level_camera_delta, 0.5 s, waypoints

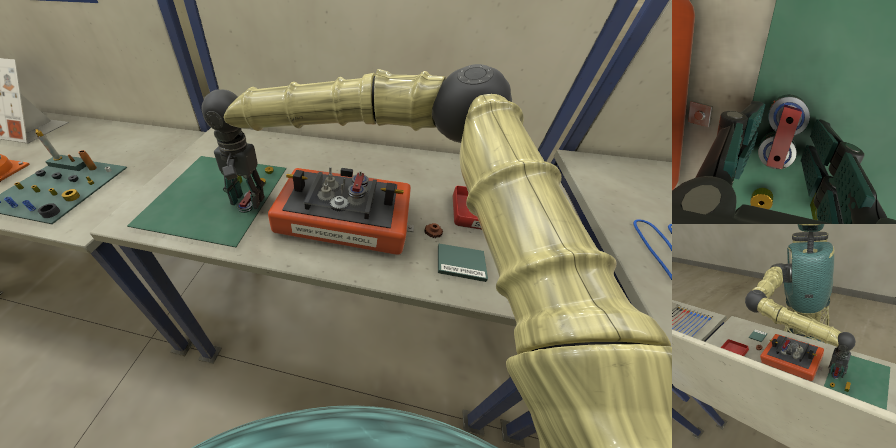R -238 502 622, 0 100 0, -97 0 24, 52. Base. Head -7 44. Camera 530, 0 70 72, 100 0 0

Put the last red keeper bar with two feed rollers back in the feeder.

R501499499501499500479 B500500500 E503499
